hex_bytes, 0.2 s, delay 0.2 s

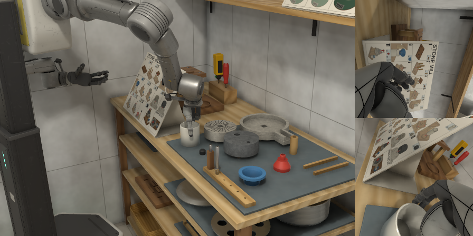R 28 642 1487, 0 100 0, 8 0 100, 91, tips 10 -2 134, 25 105 136, 6 105 135, -11 43 72. L -389 485 1817, 70 -49 -52, -71 -53 -46, 104, tips 9 10 133, 25 -112 135, 6 -113 135, -11 -113 131. Base. Camera 1520, -1 37 93, 100 3 0

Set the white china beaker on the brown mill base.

8008008008008008003C98038128007FF7DB8008007D9800800800800800800800800800800000800800800800800800800800800800800800800800800
